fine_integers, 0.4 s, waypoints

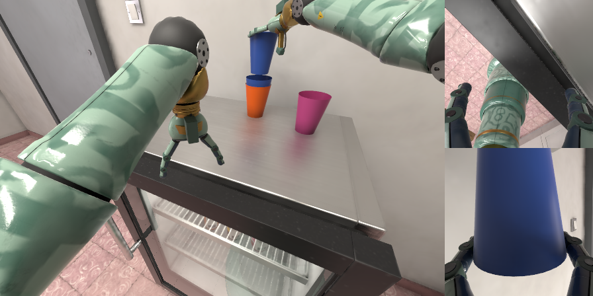R 620 -333 236, 95 -4 -31, 4 100 0, 70, tips 0 -41 97, 0 40 97. L 352 -63 55, 0 0 -100, 0 -100 0, 83, tips 0 50 96, 0 -49 97. Camera 116 -32 249, 78 -28 -56, -34 -94 0
61983,-33258,23577,360,18814,-277,6994,0,-4051,9721,0,4033,9725,35221,-6278,5459,-31390,-4,31,8320,0,4964,9637,0,-4932,9672

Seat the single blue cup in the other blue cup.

62005,-33287,19370,363,18825,-278,5508,0,-2907,9828,0,2178,9836,35261,-6285,5457,-31402,-3,14,8320,0,4964,9637,0,-4932,9672
